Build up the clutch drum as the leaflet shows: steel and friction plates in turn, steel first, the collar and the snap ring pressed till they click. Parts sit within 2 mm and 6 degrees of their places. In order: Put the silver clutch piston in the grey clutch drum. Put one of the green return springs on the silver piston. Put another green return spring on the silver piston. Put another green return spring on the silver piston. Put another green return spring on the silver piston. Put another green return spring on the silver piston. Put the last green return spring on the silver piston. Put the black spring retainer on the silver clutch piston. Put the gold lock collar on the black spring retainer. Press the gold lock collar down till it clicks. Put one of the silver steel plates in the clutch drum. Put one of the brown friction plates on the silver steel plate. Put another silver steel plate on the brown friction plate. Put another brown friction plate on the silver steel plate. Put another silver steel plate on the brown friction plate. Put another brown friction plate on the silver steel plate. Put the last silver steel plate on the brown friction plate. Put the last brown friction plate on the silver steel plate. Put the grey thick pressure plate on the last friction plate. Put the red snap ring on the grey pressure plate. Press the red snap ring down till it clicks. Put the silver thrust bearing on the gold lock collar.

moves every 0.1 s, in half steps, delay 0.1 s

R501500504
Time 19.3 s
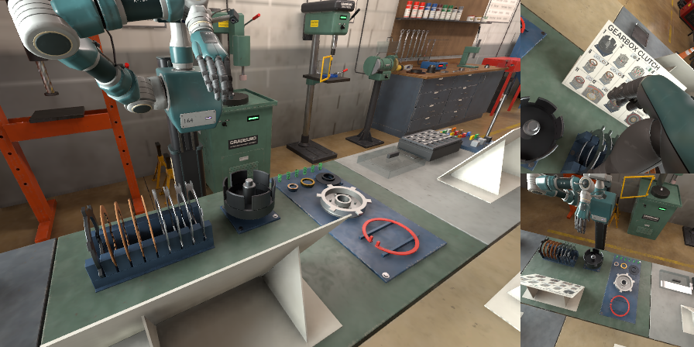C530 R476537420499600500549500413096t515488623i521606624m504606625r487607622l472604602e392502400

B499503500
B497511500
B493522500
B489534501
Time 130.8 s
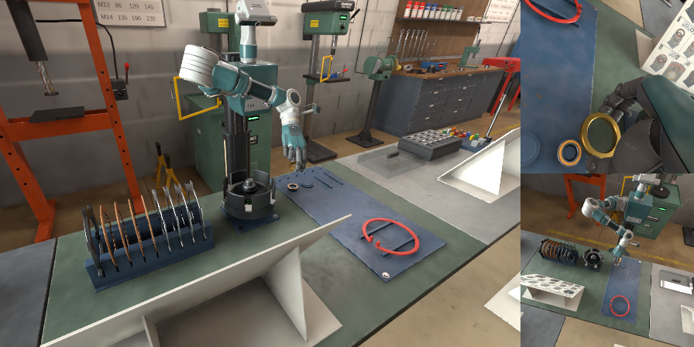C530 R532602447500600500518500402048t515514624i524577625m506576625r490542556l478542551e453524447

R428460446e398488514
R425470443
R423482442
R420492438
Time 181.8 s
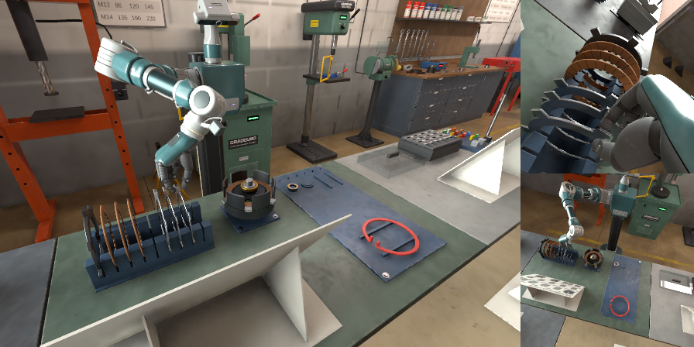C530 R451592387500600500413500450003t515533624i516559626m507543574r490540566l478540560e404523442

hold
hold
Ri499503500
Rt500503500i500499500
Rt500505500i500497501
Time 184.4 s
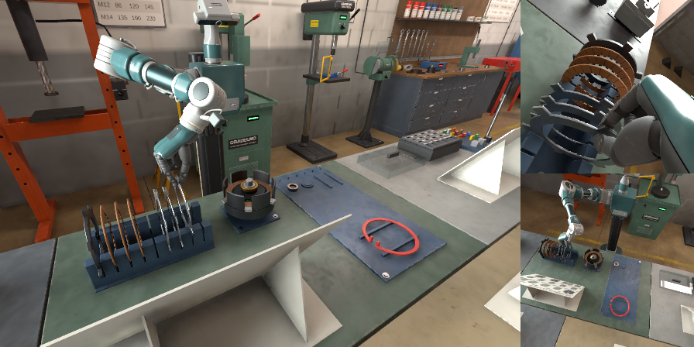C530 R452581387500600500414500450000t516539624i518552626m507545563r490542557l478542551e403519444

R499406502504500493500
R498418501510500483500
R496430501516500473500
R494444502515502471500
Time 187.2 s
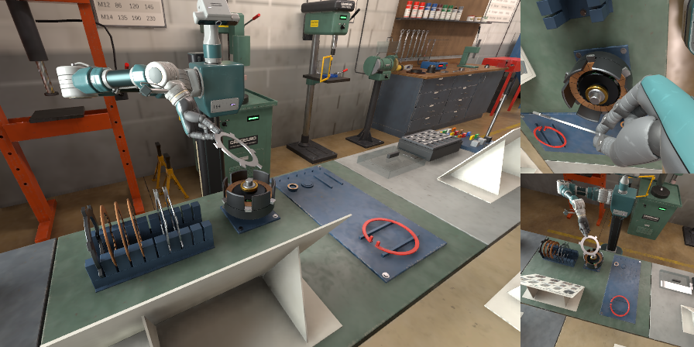C530 R473570424592519466482598505000t516538624i518553626m507545563r490543556l478542551e357542463

R530564519487520474500
R528564520487520474500
R528562520488518476500
R521542517491512482500
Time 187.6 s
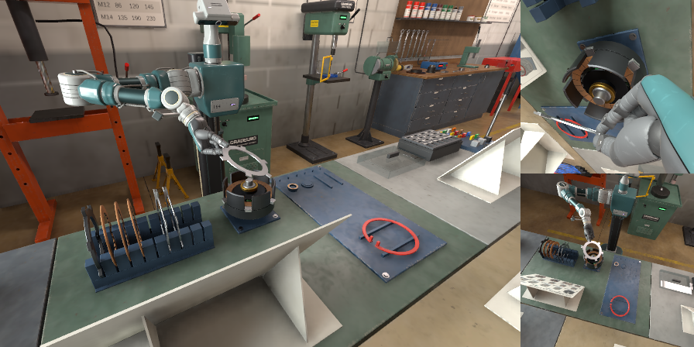C530 R479584428587497451502600498000t516539624i518553626m507545563r490543556l478542551e359546460

R511520510t504511496
hold
hold
R501498502
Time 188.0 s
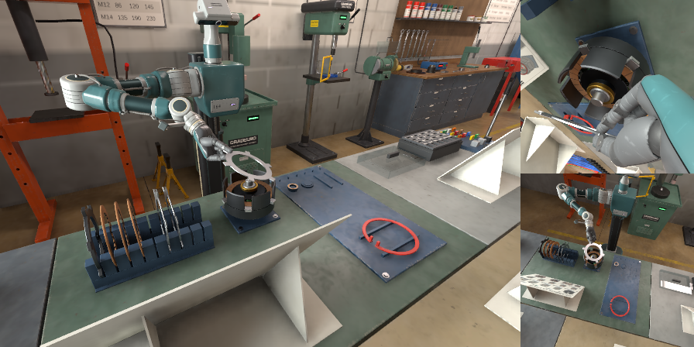C530 R480585428587495450504600498000t516538624i518553626m507545563r490543556l478542551e360547459

R501498502499500498500
R503502503501502496500
R505518503506510490500
R507534504510516483500
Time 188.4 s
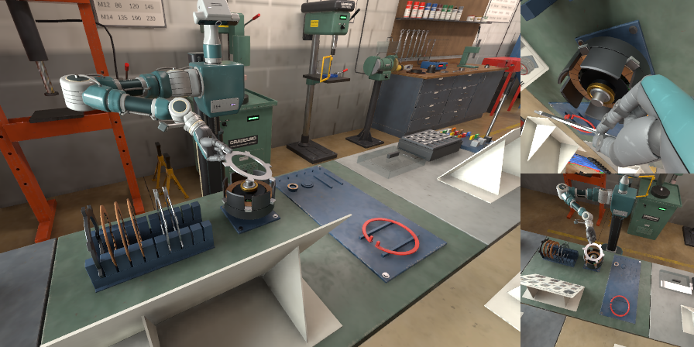C530 R480586428585494448507600499000t516538624i518553626m507545563r490543556l478542551e360548459

R507542504513518480500
R505540505512514482500
R503536505508508490500
R502532506e498542507
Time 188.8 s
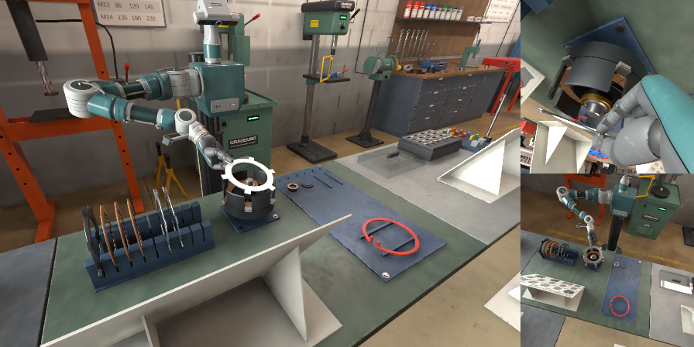C530 R481594428579490439518598507000t517538624i518553626m507545563r490543556l478542551e363552456

R502530506499500498500e489558513
R497532505e487564520
R497530503e487558522
R497526503501500504500e491552521
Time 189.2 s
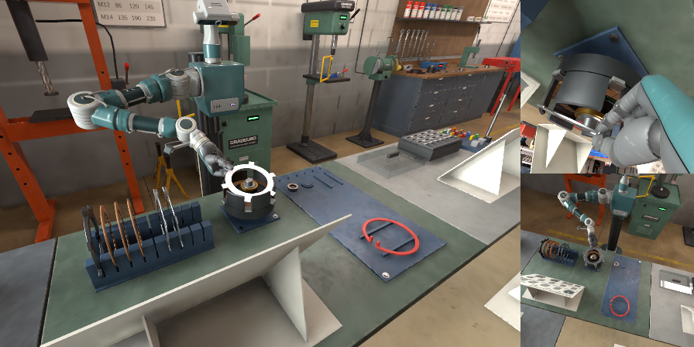C530 R481601428579489439519598507000t518538624i518553626m507545563r490543556l478542551e361565459

R497518503505500513500
R499512502512502522500t500511496
R503506503515502527500
R501506504519500532500
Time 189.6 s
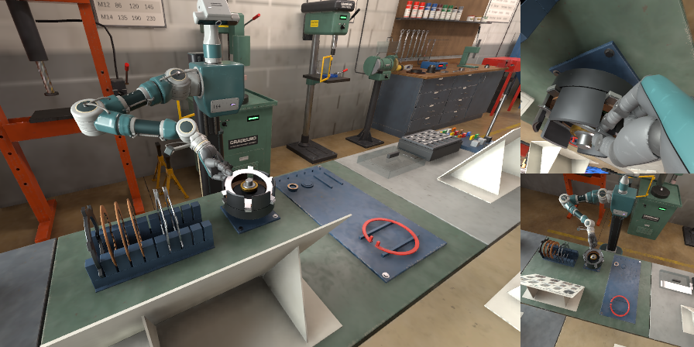C530 R480605428579504438506599514000t517539624i518553626m507545563r490543556l478542551e363568458

R501504504521500534500
R503504503521500534500
R503504503519500534500
R503502503516500529500t501508498i501488495
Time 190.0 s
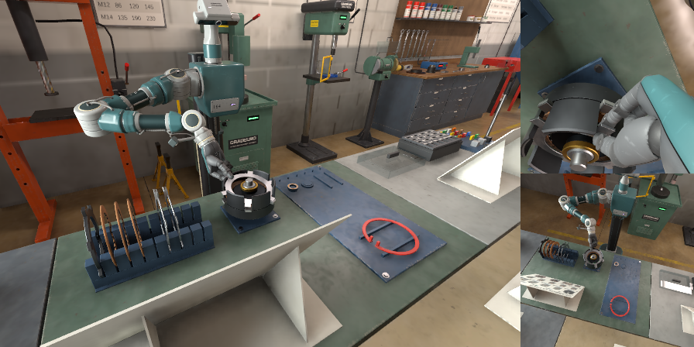C530 R480607429575531441482595527000t517540624i518553626m507545563r490543556l478542551e371566452

R503500503511500518500
R501500502
hold
hold
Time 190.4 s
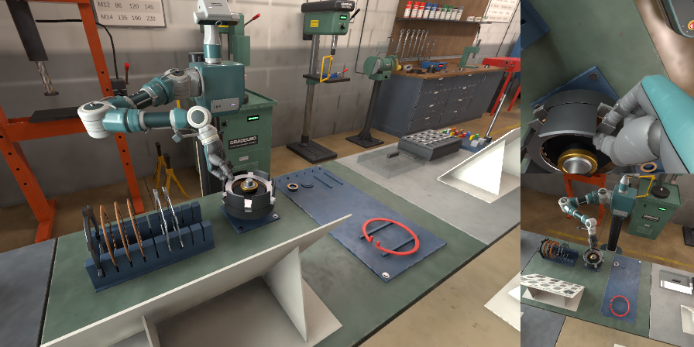C530 R480608429572540443474591532000t517540624i517553626m507545563r490543556l478542551e374566450

hold
hold
R501500504
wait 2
Rt501507498i502489496
Rt500503499i500495498
Rt500499500i499500500
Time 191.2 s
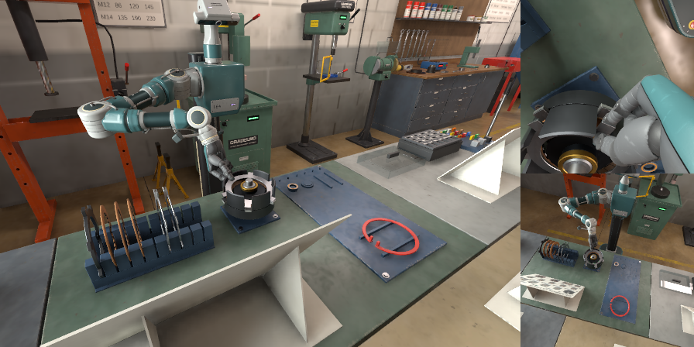C530 R480608429572540443475591531000t517540624i517553626m507545563r490543556l478542551e374566450

Ri499501500
Rt500498500i500501500
Rt500498500i500501499
Rt500496500i500503499
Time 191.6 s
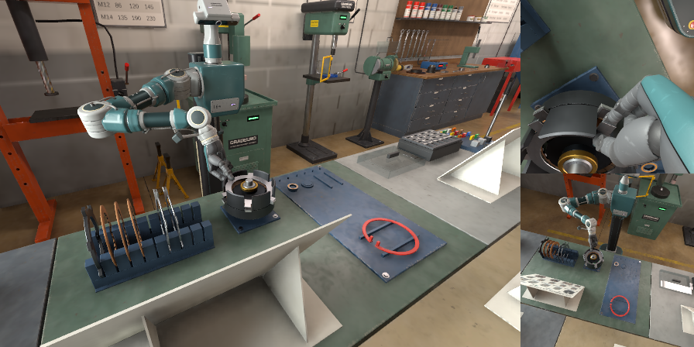C530 R480608429572540443475591532000t516538624i516556626m507545563r490543556l478542551e374566450

Ri500505499m500500502r500500503l501499504
Rt499497500m500499507r500499504l500499503
Rt499498500i499504499m500499505r500498507l501498506
Ri499504500r500499504l500500503
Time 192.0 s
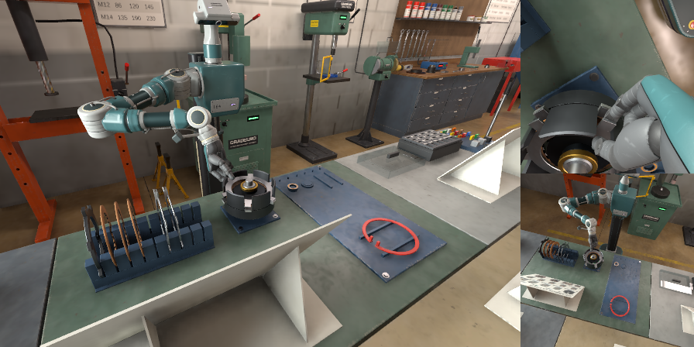C530 R480608429572540443475591531002t516535624i516559625m507544567r490542559l478541554e374566450

Rm500499504r500501503l500500503
Rr500500502l500500502
R494502508i499504501
R485502512i499504502m499500502r500500502
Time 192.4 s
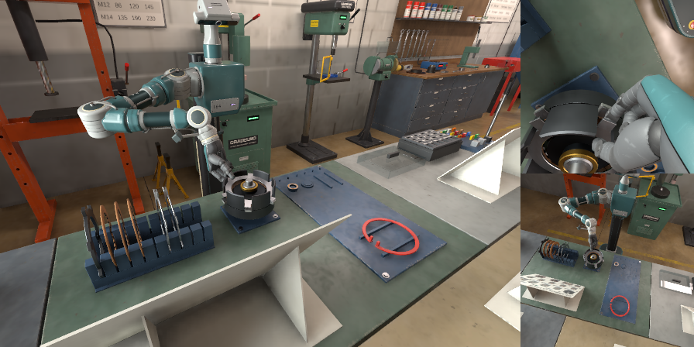C530 R480608428572540443475591531002t515534624i516560624m507543572r490541564l478540558e374566450

R477502516m499501502r500500502l501500501
R477500516i499502501
R477500516r500499501
R479500516l500499501
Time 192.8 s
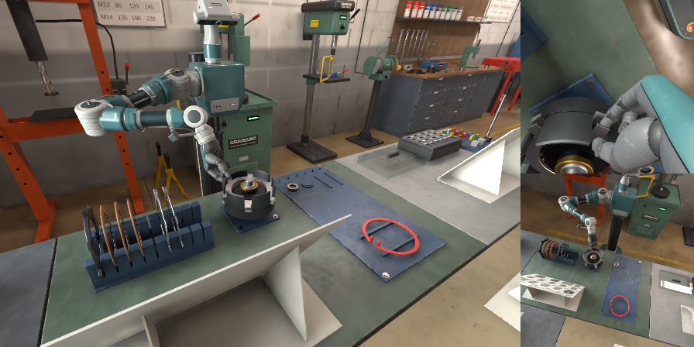C530 R475608431572540443475591532004t515534624i515563626m506543574r490541566l479540559e369565453

R487498512i500499500
Ri500498500
Ri501497499
R501500502
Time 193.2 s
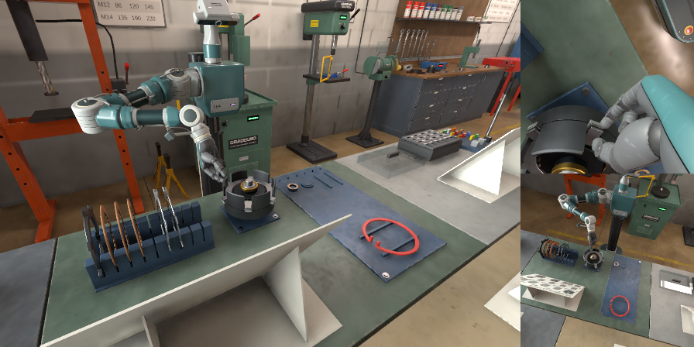C530 R473608433572540443475591532004t515534624i515562626m506543574r490540566l478539560e367564454

R499498502i500499500
R495480503500494508500
R493456504501484518500
R490440503500478525500e509468487
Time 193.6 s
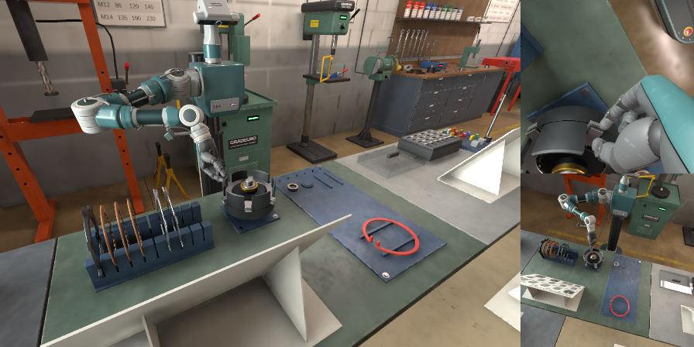C530 R472606433572542445470590531003t515534624i516561626m506543574r490540566l478539560e368562453

R490436501501476527500
R489438497501476527500
R488444493503476526500
R488452485503476526500
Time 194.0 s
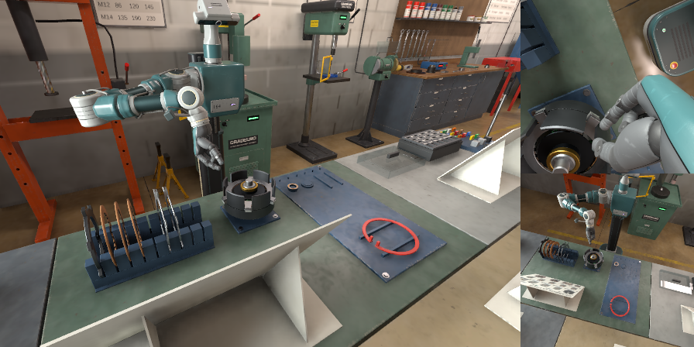C530 R469594432571556457450583524003t515534624i516561626m506543574r490540566l478539560e371557450

R487456474501474527500
R489460466501474527500
R488466460501476529500
R486468456501476529500
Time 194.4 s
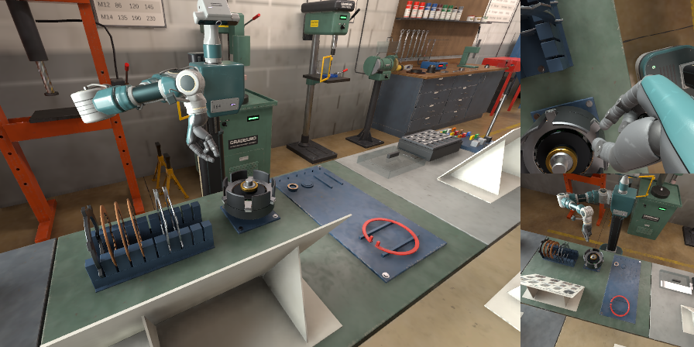C530 R466586427566569471431571514003t515534624i516561626m506543574r490540566l478539560e377553446

R484468455499474529500
R481468451499472529500e528466489
R478472448500472531500e523452492
R476476446499474529500e517448495
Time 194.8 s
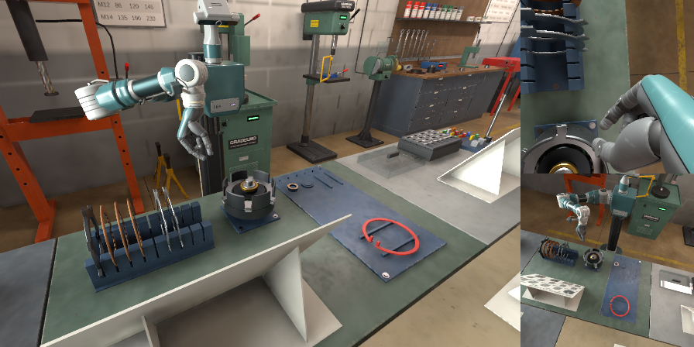C530 R462581416555582483417555500003t515534624i516561626m506543574r490540566l478539560e383546444

R472480447499476527500e512454499
R466486449500478525500e507456502
R462494450500480523500e503460505
R454498444500480523500e500458508
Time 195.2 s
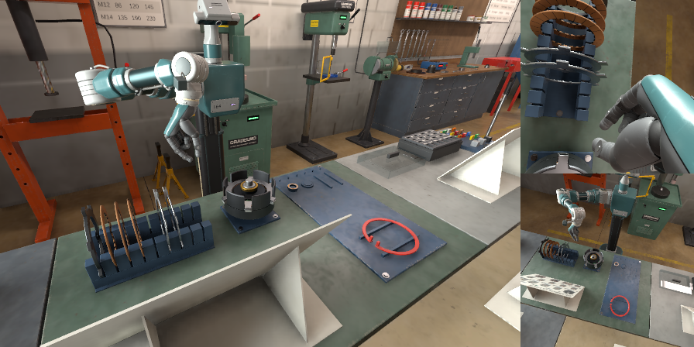C530 R455578405540591492409539485003t515534624i516561626m506543574r490540566l478539560e385537444

R447502437498478525500e500462508
R439506433499476527500e503478503
R439508431499476527500e506494498
R438508429499476527500
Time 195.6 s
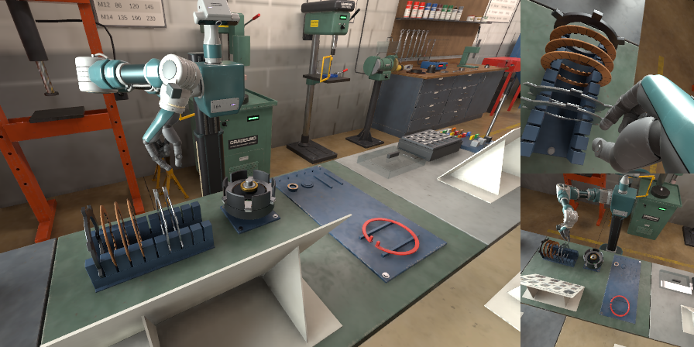C530 R443579392524597497407523470003t515534624i516561626m506543574r490540566l478539560e385532445

R439508431499476527500
R439508431499476527500
R439508433499476527500
R456504451499482519500
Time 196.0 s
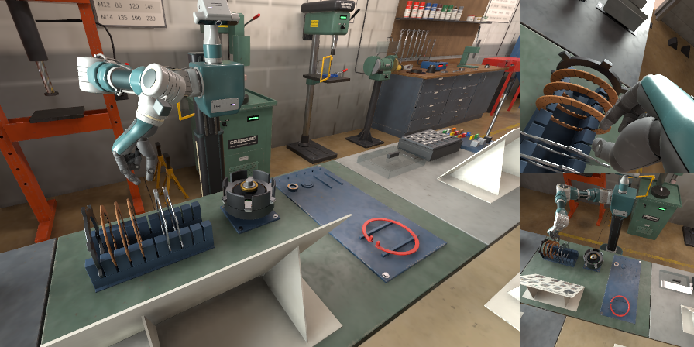C530 R428581375504600501412504453003t515534624i516561626m506543574r490540566l478539560e387532444

R480502480
hold
R503498505498500501500
R503498503
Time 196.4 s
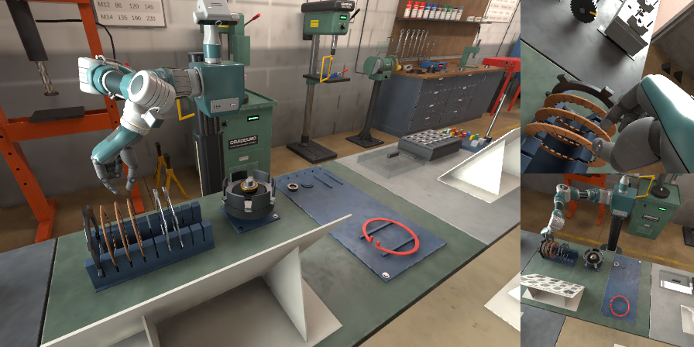C530 R426581372500600500414500449003t515534624i516561626m506543574r490540566l478539560e387532444

hold
R501506504
R501520504
R501536504
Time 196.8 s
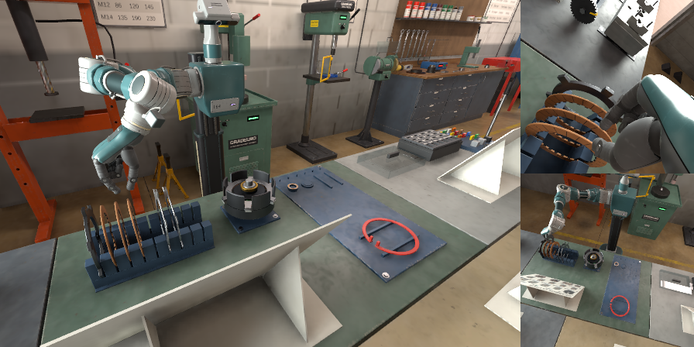C530 R426582372500600500414500449003t515534624i516561626m506543574r490540566l478539560e387533444

R501544502
R501544502
R501538504
R501526504
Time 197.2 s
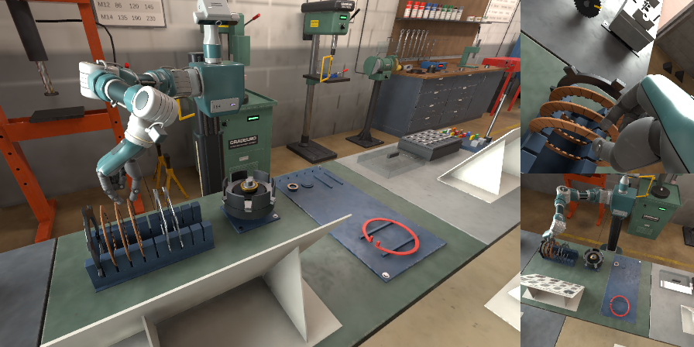C530 R426591372500600500414500450003t515534624i516561626m506543574r490540566l478539560e387537443

R501512504
hold
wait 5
Rt500503501i501495500
Ri501494500
